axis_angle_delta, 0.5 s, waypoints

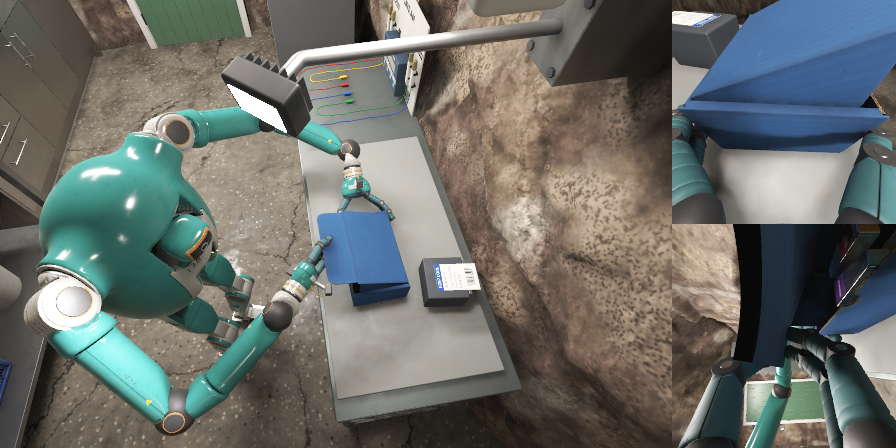R 480 89 164, 33 94 -1, -1 -1 -100, 0, tips 0 -8 144, 12 8 146, -12 5 146. L 553 220 61, 34 -82 -46, -92 -38 -1, 126, tips 0 89 137, 12 -92 135, -12 -87 138. Base. Camera 619 -335 1005, -13 49 -86, 98 21 -3

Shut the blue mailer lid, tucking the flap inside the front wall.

right position: 0.7 0.3 0.4; rotation: 0.39 -0.92 0.00 16.4; thumb: 0.0 2.0 -1.2; index: 0.0 -1.6 -0.8; middle: 0.0 -1.6 -0.9
left position: 0.0 -0.1 -0.1; rotation: 0.32 0.38 -0.87 0.1; thumb: 0.0 -0.4 0.2; index: 0.0 0.5 0.3; middle: 0.0 0.3 0.2
base: 0.0 0.0 0.0
